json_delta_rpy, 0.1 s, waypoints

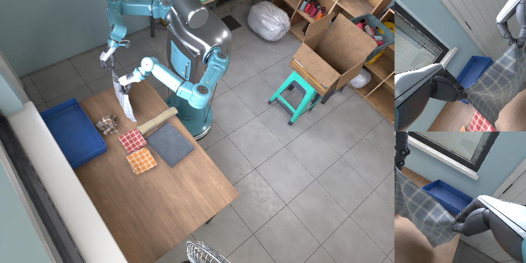R 539 -121 251, 3 29 -96, 100 -2 3, 0, tips 16 39 125, 24 48 125, 5 48 126. L 559 83 300, 14 0 -99, -94 32 -13, 0, tips 14 -42 125, 17 -53 126, 4 -49 125. Base. Camera 933 908 1505, -39 -31 -87, -78 61 13

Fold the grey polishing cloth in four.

{"right": {"position": {"x": 8.4, "y": -3.5, "z": 15.9}, "rotation": {"roll": -7.3, "pitch": -1.7, "yaw": -1.3}, "thumb": {"thumb_x": 1.4, "thumb_y": 23.1, "thumb_z": -9.4}, "index": {"index_x": -5.0, "index_y": -13.3, "index_z": -6.4}, "middle": {"middle_x": -0.6, "middle_y": -6.6, "middle_z": -3.7}}, "left": {"position": {"x": 1.3, "y": 1.6, "z": -13.5}, "rotation": {"roll": -4.3, "pitch": 2.8, "yaw": 9.6}, "thumb": {"thumb_x": 2.7, "thumb_y": -23.1, "thumb_z": -9.5}, "index": {"index_x": 2.7, "index_y": 16.4, "index_z": -6.3}, "middle": {"middle_x": 0.8, "middle_y": 4.7, "middle_z": -2.8}}, "base": {"forward": 0.6, "left": 0.3, "turn_left": 0.0}}
